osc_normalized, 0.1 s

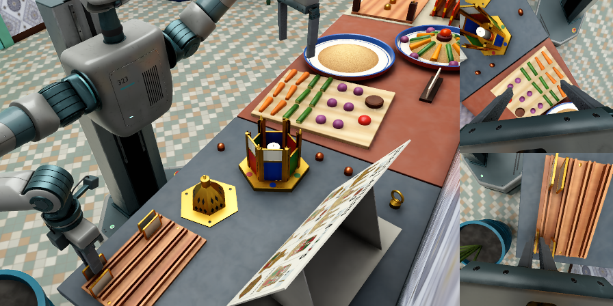R 473 -454 33, 0 0 -100, 99 10 0, 14. L 481 338 242, 0 0 -100, -94 34 0, 128. Base. Camera 1076 -572 794, -53 52 -67, 75 66 -8

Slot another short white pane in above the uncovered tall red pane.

[-0.002, -0.005, 0.001, 0.000, 0.000, 0.000, 1.00, 0.000, 0.000, 0.000, 0.000, 0.000, 0.000, -1.00, 0.000, 0.000, 0.000]
